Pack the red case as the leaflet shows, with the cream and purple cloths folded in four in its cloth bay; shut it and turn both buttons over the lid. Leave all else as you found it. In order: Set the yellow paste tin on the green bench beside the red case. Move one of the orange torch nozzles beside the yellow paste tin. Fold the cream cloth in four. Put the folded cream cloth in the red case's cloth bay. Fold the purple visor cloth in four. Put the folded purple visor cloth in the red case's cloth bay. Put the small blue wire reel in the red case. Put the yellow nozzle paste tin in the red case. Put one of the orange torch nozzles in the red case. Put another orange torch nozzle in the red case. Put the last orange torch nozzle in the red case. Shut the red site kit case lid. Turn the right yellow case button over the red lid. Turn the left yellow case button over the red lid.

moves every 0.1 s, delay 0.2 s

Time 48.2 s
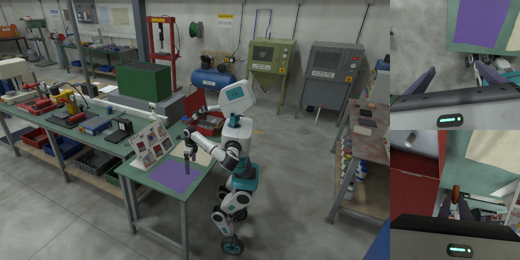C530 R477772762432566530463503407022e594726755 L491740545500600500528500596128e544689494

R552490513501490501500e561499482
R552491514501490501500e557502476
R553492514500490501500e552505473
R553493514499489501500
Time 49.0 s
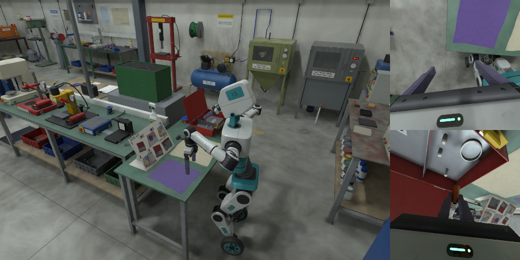C530 R523765772423564508492503400022e641727737 L491740545500600500528500596128e544689494

R555505505499488499500e514516482
R555510502499487498500
R554515499500486498500
R552522495500486497500
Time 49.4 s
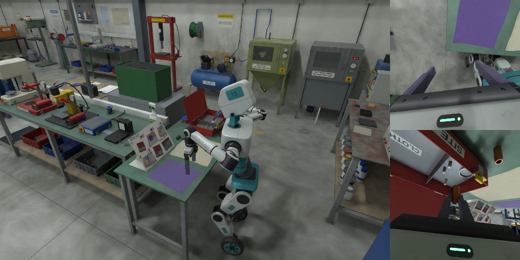C530 R547766774423564494510503401022e651734726 L491740545500600500528500596128e544689494

R549528491500486495500
R546534489500487495500e504506493
R542540490500488495500
R533541492500490496500
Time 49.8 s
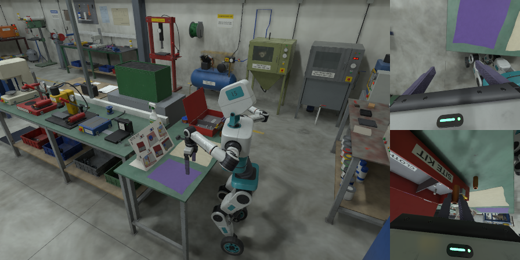C530 R569776770429567479531502405022e655737721 L491740545500600500528500596128e544689494

R523538494500493497500
R513531497500496498500
R506523499
R502515500
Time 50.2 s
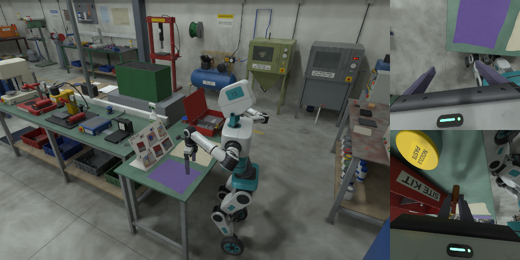C530 R582795767436570469543500410022e655740719 L491740545500600500528500596128e544689494

hold
R501502500
hold
R501502500500500499500
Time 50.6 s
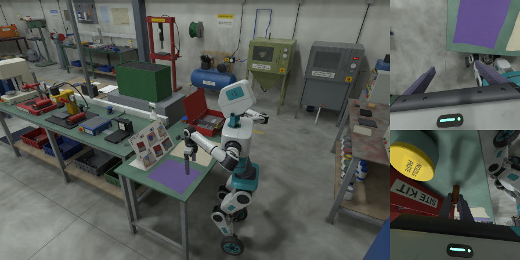C530 R582798767436570470543501410022e655741719 L491740544500600500528500596128e544689494

hold
L499501501501499500500
L498503502503497500500
L496505503506495500500
L494507504508493500500
L492509506510491500500
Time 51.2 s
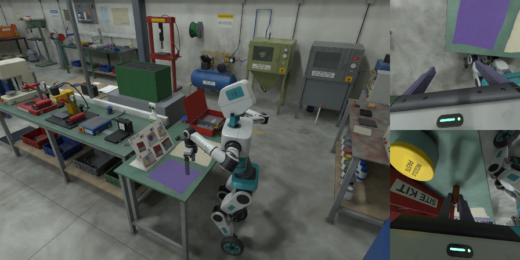C530 R582798767436570469544501410022e655741719 L490741545500600503525497597128e544690493

L491512509512490500500
L489513512513489499500
L487514517515488497500e490534493
L486515523516488496500e486538495
